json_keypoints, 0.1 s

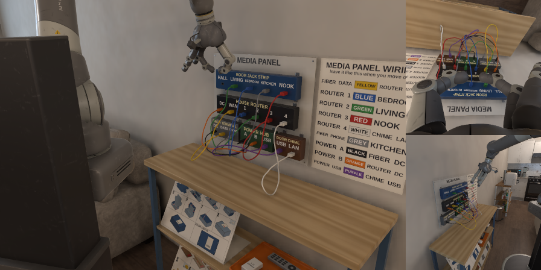R 523 -251 433, 33 -12 -94, 47 88 5, 21, tips 0 -23 158, 30 125 157, 0 21 161, -30 125 156. Base. Camera -561 -465 582, 92 23 -33, 23 -97 -3
{"arm": {"points": [484.2, -236.0, 545.7, 513.6, -268.9, 432.2, 532.8, -233.0, 434.1], "thumb": [0.0, -22.6, 157.7], "index": [30.3, 125.2, 156.6], "middle": [0.0, 21.4, 160.6], "ring": [-30.3, 125.1, 156.2]}, "base": [0.0, 0.0, 0.000]}

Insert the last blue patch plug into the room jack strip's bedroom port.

{"done": true}
